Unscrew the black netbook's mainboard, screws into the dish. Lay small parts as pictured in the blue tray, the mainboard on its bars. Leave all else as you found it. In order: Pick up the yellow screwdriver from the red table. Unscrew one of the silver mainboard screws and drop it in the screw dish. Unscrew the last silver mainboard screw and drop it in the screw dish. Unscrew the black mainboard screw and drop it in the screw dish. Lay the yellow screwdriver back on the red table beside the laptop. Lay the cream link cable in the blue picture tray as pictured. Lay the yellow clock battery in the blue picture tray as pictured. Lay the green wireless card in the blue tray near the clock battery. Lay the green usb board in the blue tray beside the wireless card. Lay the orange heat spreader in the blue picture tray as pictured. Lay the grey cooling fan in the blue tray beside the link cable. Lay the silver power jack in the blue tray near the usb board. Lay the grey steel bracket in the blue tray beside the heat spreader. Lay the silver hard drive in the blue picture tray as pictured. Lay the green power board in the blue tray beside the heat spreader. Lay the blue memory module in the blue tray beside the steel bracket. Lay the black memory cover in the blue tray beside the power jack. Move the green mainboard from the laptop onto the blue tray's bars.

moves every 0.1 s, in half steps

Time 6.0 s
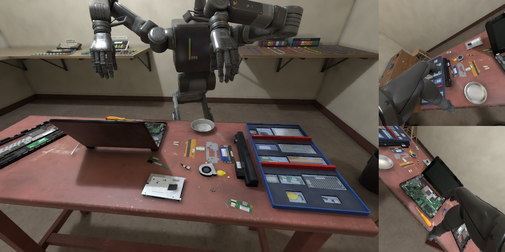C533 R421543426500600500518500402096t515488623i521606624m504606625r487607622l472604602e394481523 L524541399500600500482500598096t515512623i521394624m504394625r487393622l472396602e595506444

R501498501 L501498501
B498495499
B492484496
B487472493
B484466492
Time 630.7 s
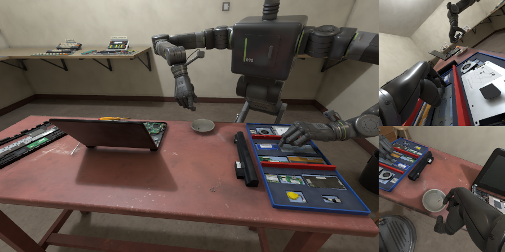C533 R505580414539591512488518402020t517522607i517572608m506544574r490541566l478539560e462529506 L579595366438579505578562494000t522456580i517452625m506457575r490460567l478462560e689531380

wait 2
L500498503
L500500503
hold
L500502500
hold
L501502501i500501500
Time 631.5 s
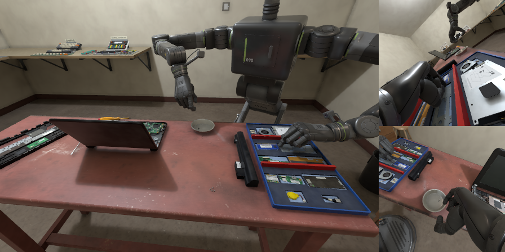C533 R505580414539591512488518402020t517522607i517572608m506544574r490541566l478539560e462529506 L579595366438578505578562494000t522456580i517452625m506457575r490460567l478462560e689531380

L500502503i500502500
Li500501500
L496500501
L494500503i500501500
L493500501
L491500503i500499500
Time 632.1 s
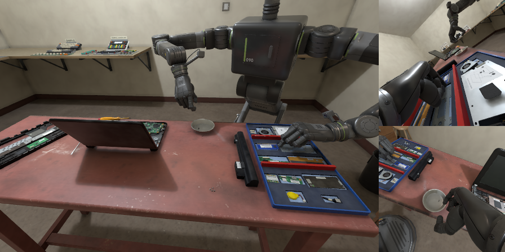C533 R505580414539591512488518402020t517522607i517572608m506544574r490541566l478539560e462529506 L579595366438578505578562494000t522456580i518455624m506457575r490460567l478462560e688531379

L490500501i500497501
L489500502i500498501
L490500501
Li499497501
L494500503i499495502
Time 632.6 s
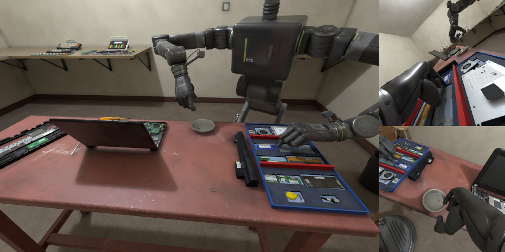C533 R505580414539591512488518402020t517522607i517572608m506544574r490541566l478539560e462529506 L577595366438578505578562494000t522456580i518456623m506457575r490459567l478462560e687532379

Li498494502
Li499494502
L499498501i499496501
Li499496501
hold
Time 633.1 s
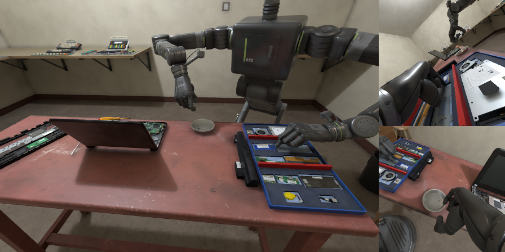C533 R505580414539591512488518402020t517522607i517572608m506544574r490541566l478539560e462529506 L576595366438579505578562494000t522456580i517452625m506457575r490460567l478462560e687532378

hold
hold
L501496501
L501494501
Li499498501
L500496503i500501500
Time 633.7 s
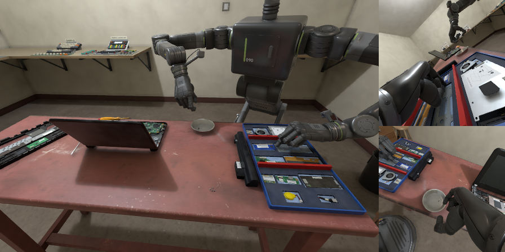C533 R505580414539591512488518402020t517522607i517572608m506544574r490541566l478539560e462529506 L576595366438579505578562494000t522456580i517451625m506457575r490459567l478462560e687532379

L499498501
L496498501
L493498501
L491498503
L490498501
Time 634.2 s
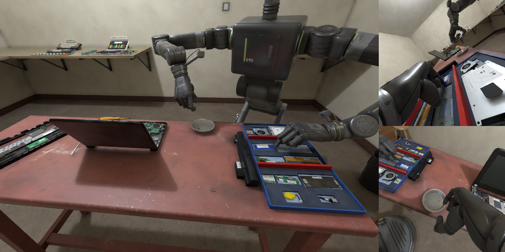C533 R505580414539591512488518402020t517522607i517572608m506544574r490541566l478539560e462529506 L575595366438579505578562494000t522456580i517453624m506457575r490459567l478462560e686532378

L490498501
L491498503
L494498503i500498501
hold
hold
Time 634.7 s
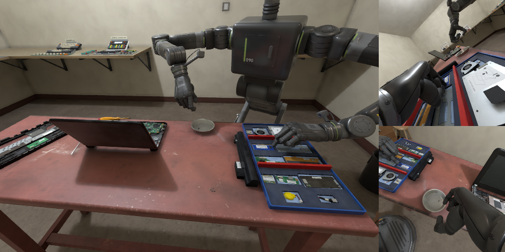C533 R505580414539591512488518402020t517522607i517572608m506544574r490541566l478539560e462529506 L573595366438579505578562494000t522456580i517452625m506457575r490459567l478462560e685533377

hold
Li500501500
L499494501
L499480499
L493466493
L473466471
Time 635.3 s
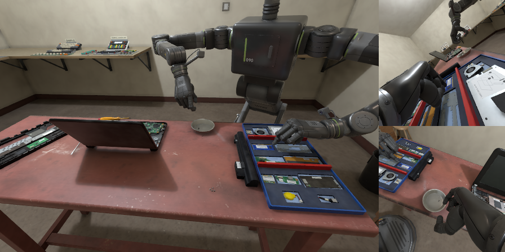C533 R505580414539591512488518402020t517522607i517572608m506544574r490541566l478539560e462529506 L572591365438579505578562494000t522456580i518453624m506457575r490460567l478462560e686531377

L451478447
L437494430
L437504430
L451512445
L467514465
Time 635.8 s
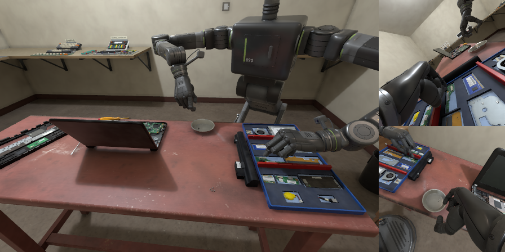C533 R505580414539591512488518402020t517522607i517572608m506544574r490541566l478539560e462529506 L558591349439579506578562494000t522456580i518453624m506457575r490460567l478462560e671533368

L485510484
hold
hold
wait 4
L501498499
hold
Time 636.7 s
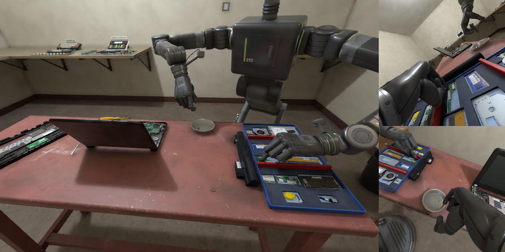C533 R505580414539591512488518402020t517522607i517572608m506544574r490541566l478539560e462529506 L557592347438579505578562494000t522456580i518453624m506457575r490460567l478462560e669534367

hold
hold
L498502504
L497506503
L497506503
hold
